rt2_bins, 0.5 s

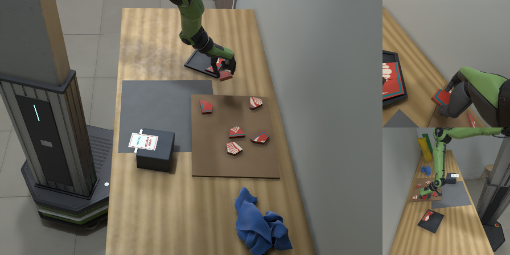R 140 -647 91, -18 -25 -95, 38 -91 17, 22, tips 16 21 125, 15 73 125, 6 44 68, -10 41 61. Base. Camera -1098 -747 1231, 63 11 -77, 23 -97 6

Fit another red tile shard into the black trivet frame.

0 175 145 121 164 127 190 235 128 128 128 128 128 128 128 128 128 128 128 128 128 128 128
